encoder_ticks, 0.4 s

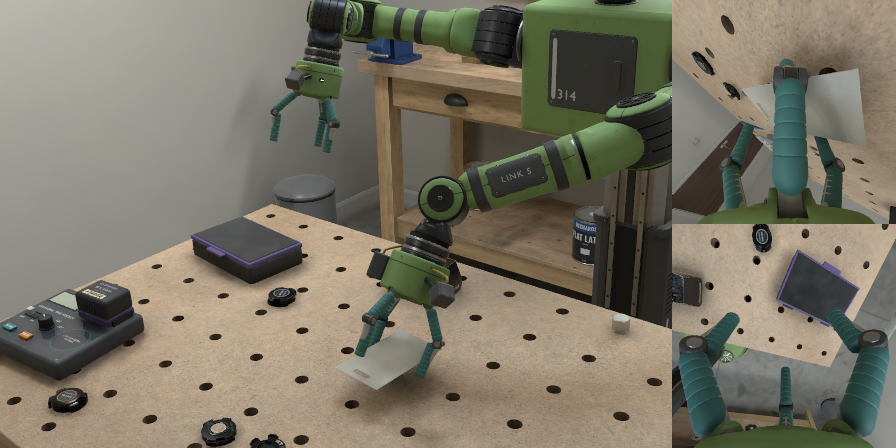R joints 113 83 -99 120 -93 85 -15, 444 -369 210, 34 -2 -94, 74 -61 28, 102. L joints 86 4 -108 56 64 -52 -26, 693 11 47, 57 -3 -82, -82 4 -58, 92. Torso joints 789. Camera 1426 669 676, -65 -65 -40, -68 73 -7
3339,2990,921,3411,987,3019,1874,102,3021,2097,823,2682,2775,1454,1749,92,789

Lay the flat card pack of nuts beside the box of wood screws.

3338,2990,921,3411,987,3018,1874,102,3049,2131,826,2771,2760,1419,1793,89,789
